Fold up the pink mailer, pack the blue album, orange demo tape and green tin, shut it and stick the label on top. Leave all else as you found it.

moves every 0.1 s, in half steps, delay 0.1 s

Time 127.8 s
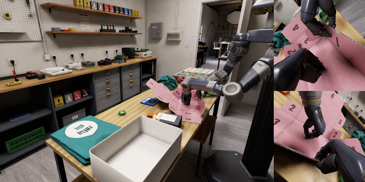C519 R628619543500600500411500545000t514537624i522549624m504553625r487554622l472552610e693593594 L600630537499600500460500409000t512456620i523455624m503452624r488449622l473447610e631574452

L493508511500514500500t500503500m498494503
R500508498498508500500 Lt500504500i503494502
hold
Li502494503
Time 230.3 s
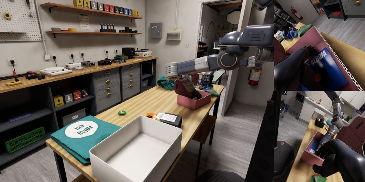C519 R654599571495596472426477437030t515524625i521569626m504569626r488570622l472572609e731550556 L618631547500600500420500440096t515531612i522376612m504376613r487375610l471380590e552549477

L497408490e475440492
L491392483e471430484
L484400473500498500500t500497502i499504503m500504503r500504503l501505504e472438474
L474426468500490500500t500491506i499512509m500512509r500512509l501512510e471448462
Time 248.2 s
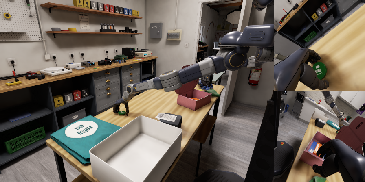C519 R653599571495596472426478437030t515524625i521569626m504569626r488570622l472572609e731550556 L471630504500600500580500440071t515496625i521410625m504410625r487409622l472407608e540551432

Lt500497500i500505500m500504500r500503500l500504501
Lt500496500i500506500m500505500r500504500l500505501
Li500506500r500504500l500505501
Lt500496500i500506500m500505500r500504500l500502499
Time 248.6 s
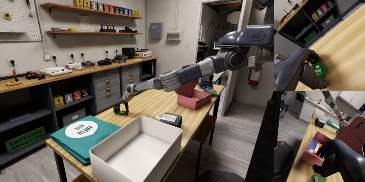C519 R653599571495596472426478437030t515524625i521569626m504569626r488570622l472572609e731550556 L471630504500600500580500440065t515494625i521415625m504411625r487412622l473414610e540551432

Lt500496500i500505500m500505500r500504500
Lt500496500i500505500m500505500r500504500
Lt500496500i500505500m500505500r500505500l500503499
Lt500496500i500505500m500505500r500505500l500506500
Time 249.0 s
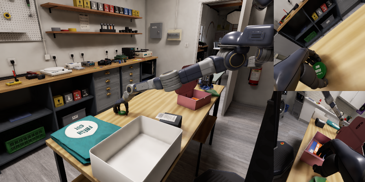C519 R653599571495596472426478437030t515524625i521569626m504569626r488570622l472572609e731550556 L471630504500600500580500441057t515490625i521420625m504417625r487416622l473415609e540551432

Lt500496500i500505500m500505500r500505500l500506500
Lt500496500i500505500m500505500r500505500l500506500
Lt500501500i500505500m500499500r500505500l500506500
Li500505500m500499500r500506500l500506500
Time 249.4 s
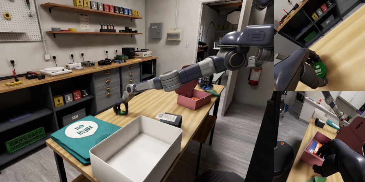C519 R653599571495596472426478437030t515524625i521569626m504569626r488570622l472572609e731550556 L471630504500600500580500441050t515488625i521424625m504421625r488423622l473423609e540551432

Li500505500r500506500l500506500
Lt500498500i500501500r500503500l500500501
Lt500491499i500503499m500502500l500498500
Lt500484499i500506499m500504500
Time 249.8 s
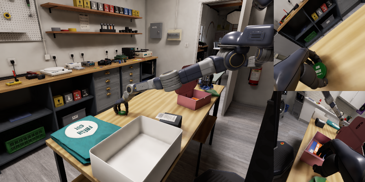C519 R653599571495596472426478437030t515524625i521569626m504569626r488570622l472572609e731550556 L471630504500600500580500441051t515489625i521425626m504420625r487428622l473427609e540551432

Lt501481497i500509498m500505499r500501499
Lt500484498r500503499
Lt500483497i499512498m500507499r500505499l500502500
hold
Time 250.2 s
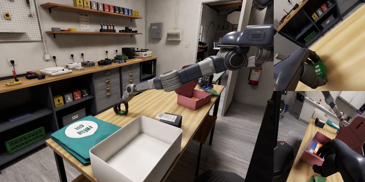C519 R653599571495596472426478437030t515524625i521569626m504569626r488570622l472572609e731550556 L471630504500600500580500441046t516485624i521426625m504421625r487427622l473426609e540551432

hold
L520458503r501504499
L542422505
L569426505500502502500e492448448
L595452505500506500500e500462450
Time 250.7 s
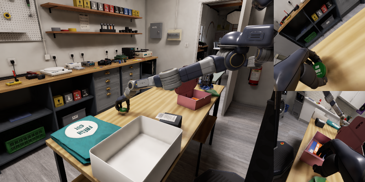C519 R653599571495596472426478437030t515524625i521569626m504569626r488570622l472572609e731550556 L475622505500600500580500441045t516486624i521427625m504423625r487428622l473428609e539546427

L607466508500508500500e505476456
L607468510500508500500e506486466
L605470510500508498500e506490471
L605470508500506498500e505490480
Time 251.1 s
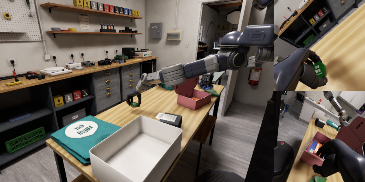C519 R653599571495596472426478437030t515524625i521569626m504569626r488570622l472572609e731550556 L497614506499600500577501437045t516486624i521427625m504423625r487428622l473428609e539540416

L607474508500506498500
L607478508500508500500
L609484510500508500500e502510500
L609488510500506498500e499510510
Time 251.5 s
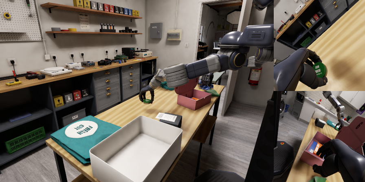C519 R653599571495596472426478437030t515524625i521569626m504569626r488570622l472572609e731550556 L520608508499600500574501433045t516486624i521427625m504423625r487428622l473428609e541540412

L607492510500506498500e497514518
L607492510500508500500e496518526
L609492510500508500500e495522536
L609492510498508498500e493524547
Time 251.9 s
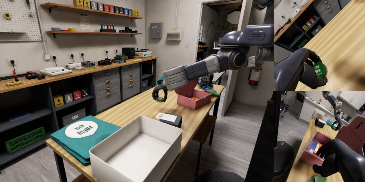C519 R653599571495596472426478437030t515524625i521569626m504569626r488570622l472572609e731550556 L543606510499600500571501429045t516486624i521427625m504423625r487428622l473428609e541543415

L607492512498508498500e494526561
L606492518500506500500e495530575
L602496529500506500500e501534596
L599498541e508536612
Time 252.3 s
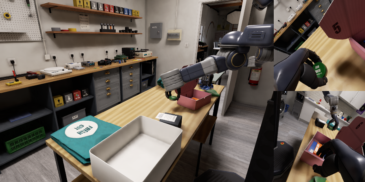C519 R653599571495596472426478437030t515524625i521569626m504569626r488570622l472572609e731550556 L567604512500600500567500426045t516486624i521427625m504423625r487428622l473428609e540549427

L592498555500504500500t499482497i500509498e519534623
L587498566e529528624
L583500568500502500500e541522621
L583500568e548516613
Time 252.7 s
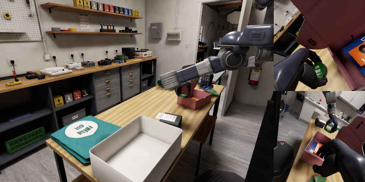C519 R653599571495596472426478437030t515524625i521569626m504569626r488570622l472572609e731550556 L587604524499600500565500424045t515486624i521427625m504423625r487428622l473428609e544556453

L583500568500502498500e556510604
L583500568500504498500e561504596
L581504566502504500500e564502586
L575512563e566502573
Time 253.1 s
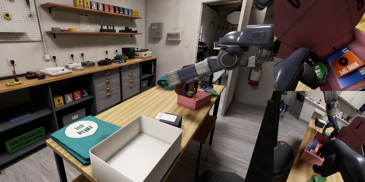C519 R654599571495596472426478437030t515524625i521569626m504569626r488570622l472572609e731550556 L606605539500600499564499423045t515486624i521427625m504423625r487428622l473428609e557558477

L549534545502502500500e549510543
L522554522e525518510
L501562508e512522495
L496556500e507520491
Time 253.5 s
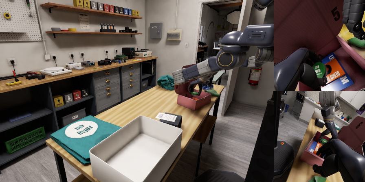C519 R654600571495596472426477437030t515524625i521569626m504569626r488570622l472572609e731550556 L617612550500600499563500422045t515486624i521427625m504423625r487428622l473428609e567561487

L496542498
L500528498
L500514498
L500504498t500486498i499507499m500504499r500502500
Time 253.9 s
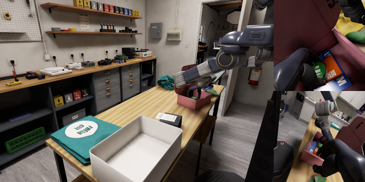C519 R653599571495596472426477437030t515524625i521569626m504569626r488570622l472572609e731550556 L617622550500600500563500422045t515486624i521427625m504423625r487428622l473428609e569564485

Lt500495500i500502500m500501500r500501500
Lt500501500i500499500m500499500r500499500l500499500
Lt500502500i500498500m500498500r500498500l500497500
Lt500503500i500496500m500496500r500496500l500496500
Lt500503500i500495500m500495500r500495500l500495500
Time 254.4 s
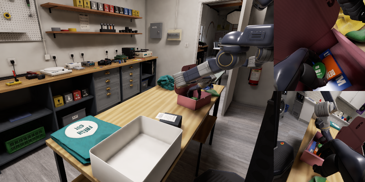C519 R654599571495596472426477437030t515524625i521569626m504569626r488570622l472572609e731550556 L617623550500600500562500422049t515489624i521426625m504422625r487427622l473427609e569565485

Lt500506500i500487500m500491500r500487500l500487500
Lt500503500i500486500m500491500
Li500487500m500495500l500492500
Li500497500m500499500l500497500
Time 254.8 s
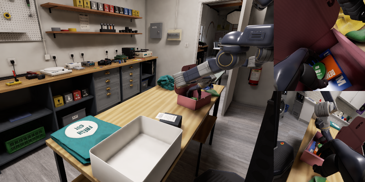C519 R654599571495596472426477437030t515524625i521569626m504569626r488570622l472572609e731550556 L617623550500600500562500422064t515493624i521415625m504414625r487416622l473414609e569565485

Li500502500m500502500
Li500504500
hold
hold
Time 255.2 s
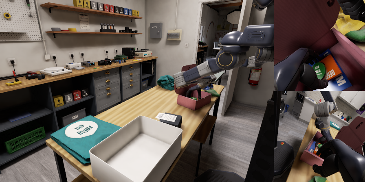C519 R654599571495596472426477437030t515524625i521569626m504569626r488570622l472572609e731550556 L617623550500600500562500422064t515493624i521413625m504414625r487413622l472411609e569565485

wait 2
L498498494
hold
L498498496
hold
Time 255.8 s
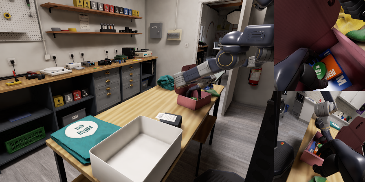C519 R654599571495596472426477437030t515524625i521569626m504569626r488570622l472572609e731550556 L617623550500600500562500422064t515493624i521414625m504414625r487413622l472411609e568565484

hold
L500456494
R496500494 L501414488t500495500i500505500m500504500r500504500l500504500e485468511
R471514482502504498500 L496402478t500488500i500513500m500512500r500512500l500512500e481462511
R444530472502508498500t500501500i500499500m500499500r500499500l500499500 L490404473t500488500i500513500m500512500l500511500e480466505
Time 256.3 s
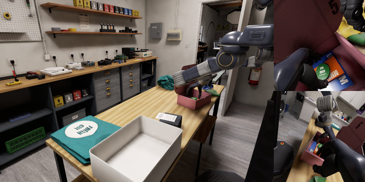C519 R653600571495596472426477437030t515524625i521569626m504569626r488570622l472572609e731550556 L617613549500600500562500422062t515492624i521415625m504414625r487414622l473412609e567561485

R446540472502508498500 L486404475t500489500i500512500m500512500r500512500l500510500e482464505
R462544481502508500500 L487404481t500491500i500504500m500505500r500506500l500504500e485460509
R481544487 L489402489t500498500i500504500m500505500r500506500l500504500e489458513
R496544494 L489402493t500497500l500504500e487440517
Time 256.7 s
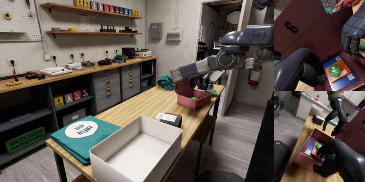C519 R643608566494596473422479441028t515525625i521568626m504568626r488569622l472571609e726554556 L614592544500600500562500422034t515478624i521429625m504429625r487428622l473425610e563553487

R500544498500500500500 L490402495i500501500m500501500e481408517
R500540498t500505500i500494500m500495500r500496500l500496500 L488400497t501491498i500504499m500502499e479386512
R500524498m500494500r500495500l500495500 L486400497t500498500i500501500m500501500e480376501
Rt500505500i500493500m500494500r500495500l500495500 L486402497t500492498i500505499m500503499e483378489
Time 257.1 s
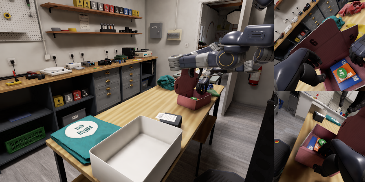C519 R642618566494596473422479441026t515526625i521567626m504567626r488568622l472570609e724558555 L612570544500600500562500422028t515475624i521431625m504431625r487431622l473429610e559535490

Rt500505500i500493500m500494500r500495500l500494500 L480406505t500499500i500499500m500500501e488380477
Rt500504500i500493500m500494500r500495500l500494500 L469416518t500503501i500499501e492392469
Rt500505500i500498500m500494500r500495500l500494500 L455440541i500497501e494438474
Rt500505500i499500499m500494499r500495500l500494500 L444464558e495480486
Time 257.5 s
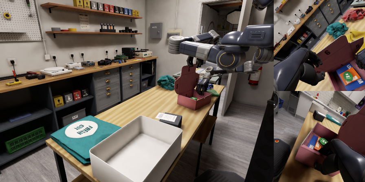C519 R642619566494596473422479441012t515532625i522559626m504560626r488561622l472563610e724559554 L607550546500600500562500422023t515471624i521433625m504432625r487431622l473429610e556509486

Rt499505500m500499499r500495500l500494500 L446494556e496504496
Rt500504499i500495499m500498499r500492500l501498499 L459514543
R502500498t501512495i500491498m500496498r500498499l501497499 L480514522
Rt501519492i499487496m501494497r500496498l501497499 L494506504
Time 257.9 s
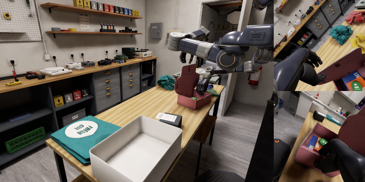C519 R642619566494596473422479441008t515534625i521558625m504557626r487556623l472558610e724559554 L596548558500600499562499422028t515475625i521432625m504432626r487431622l473429610e555507484

Rt502520492i499489496r501495498l500498500
Rm501495498r501496499
Rm500495498l500498499
Rr500496498
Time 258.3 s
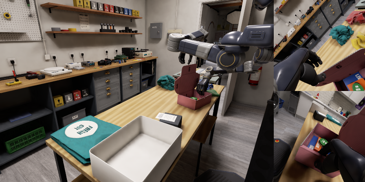C519 R642619566494596473422479441005t516535624i521555625m504555625r488555622l472557609e724559554 L596548559500600500562500422028t515475625i521432625m504432626r487431622l473429610e555508484

hold
R500498496
hold
R500498498
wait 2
Rt501522492i499488496l501499500 L502514500t500496500i500502500m500501500r500503500l500503500
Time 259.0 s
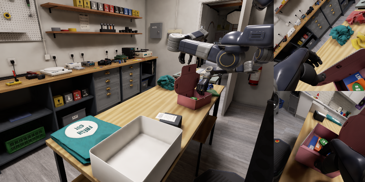C519 R642619565494596473422479441005t516535624i521555625m504555625r487555622l472557609e724559554 L596548559500600500562500422028t515475625i521432625m504432626r487431622l473429610e555508484

R500502498t501522491i499488495m500495498 L504530502502502502500t500489498i500505499m500503499
L504538502t500496499i500502499m500502499
R500504498 L502536500502502502500t501490497i500505499m500504499
L502522500t500504501i500500501m500501501
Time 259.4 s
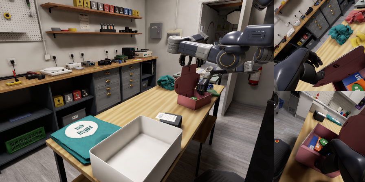C519 R642619565494596473422479441004t516535624i520555625m504555625r487555622l472557609e724559554 L596555560499600501562501421018t515468623i521435625m504434625r487434622l473432610e555511485

Lm500500501
R500504498
Lt500498501i500504500m500504500r500505500l500505500
Lt500495500i500506500m500506500
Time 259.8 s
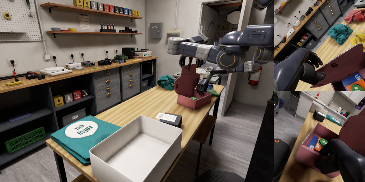C519 R642619565494596473422479441004t516536624i520555625m504555625r487555622l472557609e724559554 L597557560499600501561502421020t515471624i521435626m504435626r487434622l473432610e555513486

Li500506500r500506500l500506500
Lt500494500i500506500m500506500r500506500l500506500
Li500506500m500506500r500506500l500506500
Lt500495500i500506500m500506500r500506500l500506500
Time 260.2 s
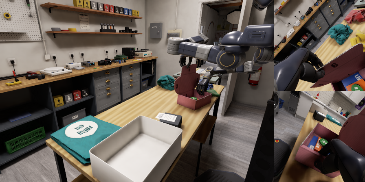C519 R642619565494596473422479441004t516535624i520555625m504555625r487555622l472557609e724559554 L597557560499600501561502421007t515464625i521443626m504442626r487442622l472440610e555513486

Lt500495500i500506500m500506500r501506500l500506500
Lt499494500
Lt500494498i499504498m500502499r500506499l500506499
Lt501485493i499507496m500503497r500503499
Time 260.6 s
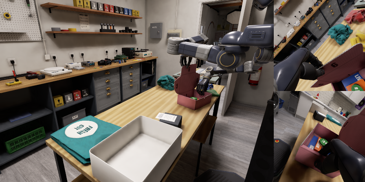C519 R642619565494596473422479441004t516535624i520555625m504555625r487555622l472557609e724559554 L597557560499600501561502421000t515462626i521447626m504447626r488447623l472447610e555513486

Lt503477489i499511494m501505496r500504498
Lt503475489r501504498l501501500
Rt501521492i500487495l499499500 Li499510496
Lm500504498
Ll501502499
Rl500498500
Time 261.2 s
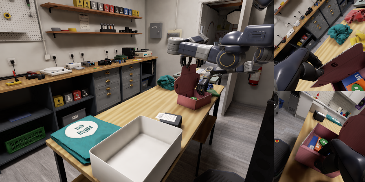C519 R642619565494596473422479441004t516535624i522555625m504555625r487555622l472557609e724559554 L597557560498600501561502421000t515461624i521449625m504448625r487448622l472449609e555513486

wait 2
Rl501497499
Le498534506
Le501570512
Re496500502 Le509584517
Le515586517
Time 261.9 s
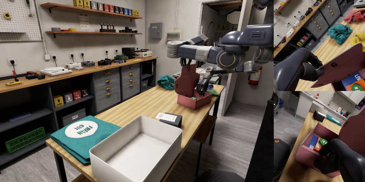C519 R642619565494596473422479441004t516535624i522554625m504555625r487555622l472556610e724560554 L597557560499600501561502421000t515461624i521449625m504448625r487448622l472449609e555520487

Le523584516
Le529578516
Le535572515
Le541570515
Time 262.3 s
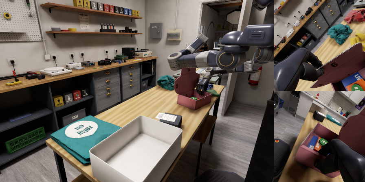C519 R642619565494596473422479441004t516535624i522554625m504555625r487555622l472556610e724559555 L597557560499600501561502421000t515461624i521448625m504448625r487448622l472449609e560538490

Le545566513
Le549560512
Le549554510
Le553548510
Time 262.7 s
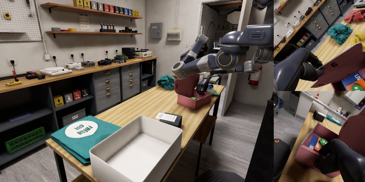C519 R642619565494596473422479441004t516535624i522554625m504555625r487555622l472556610e724559555 L597557560499600501561502421000t515461624i521448625m504448625r487448622l472449609e569552493

L500498496502498502500e545538507
L505500490511498507500e524530496
Rt500521492i498487494r501497499l501497499 L511500483519498515500
L515502479523500518500
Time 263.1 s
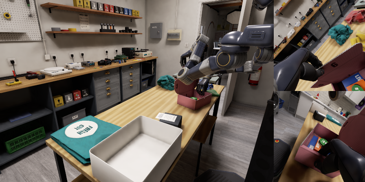C519 R642619566494596473422479441004t516535624i522554625m504555625r487555622l472556610e724559555 L597557559496600504561505421000t515461624i521449625m504448625r487448622l472449609e578561494

L515504479523500518500m500503499r501505498
L515506479521498516500
L513508481521498516500
L511510483521498516500
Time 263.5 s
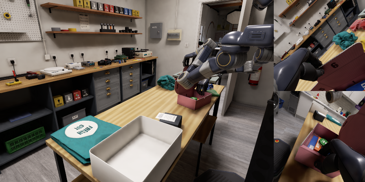C519 R642619565494596473422479441004t516535624i522554625m504555625r488555622l472556609e724559555 L600557556483596521558527423000t515461624i521449625m504448625r487448622l472448609e577567489

L511512483521498516500
L511514483521498516500
L511516483521498516500
L509518485523498516500e490520471
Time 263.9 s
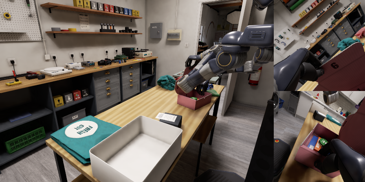C519 R642619565494596474422479441004t516535624i522554625m504555625r488555622l472556609e724559555 L602558553471588536553547429000t515461624i521448625m504448625r487448622l472447610e577572484

Ri498486494m501495497l502497499 L507522487523498516500e490522467
L507526487523498516500e499532462
L507528487521498515500e503536460
L507528487521498515500e507536455
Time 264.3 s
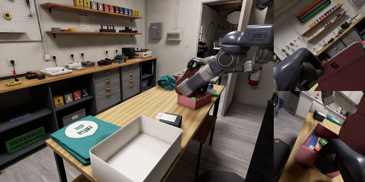C519 R642619565494596474422479441004t516535624i521554625m504555625r488555622l472557609e724559555 L604559550460576551546565439000t515461624i521448625m504447625r487448622l472446610e575576478

L507528489523498516500e510540447
L509540485525498518500e506536443
L511552483528498520500
L509556485528498520500t503478491i499510496r501506497
